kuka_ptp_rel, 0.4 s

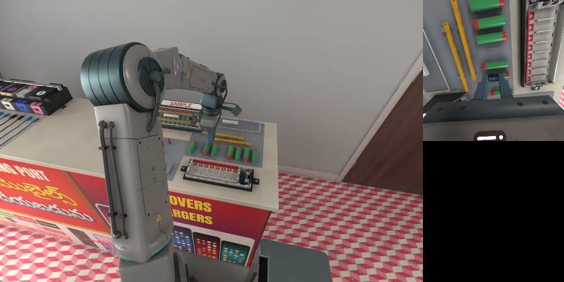R joints 63 28 -35 99 19 59 78, 69 -503 65, 1 0 -100, 5 100 0, 21. Torso joints 563. Base. Head -77 42. Camera -58 68 584, 16 -72 -68, -98 -22 0

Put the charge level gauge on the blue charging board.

PTP_REL {A1 3.46, A2 -7.72, A3 -3.61, A4 11.49, A5 -3.68, A6 -4.59, A7 -8.65}
GRIP(7.7)
